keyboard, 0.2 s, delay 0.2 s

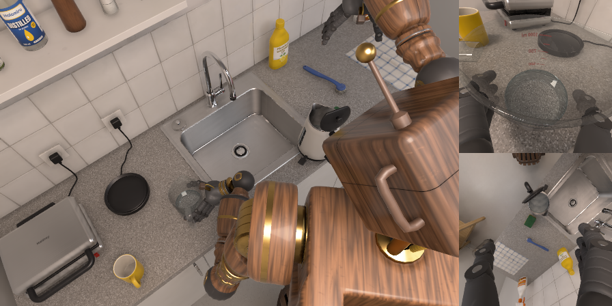R 294 672 790, 0 100 0, -99 0 15, 126, tips 0 -75 145, 23 74 147, 0 74 147, -23 74 147. L -241 1159 508, -87 48 -8, -10 0 100, 121, tips 0 70 145, 23 -68 147, 0 -68 147, -23 -68 147. Camera 2133, -7 85 52, 100 8 0

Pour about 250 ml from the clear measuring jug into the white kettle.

R> s2 L> r1 x8 thumb 0 5 0 index 0 4 0 middle 0 4 0 ring 0 2 0
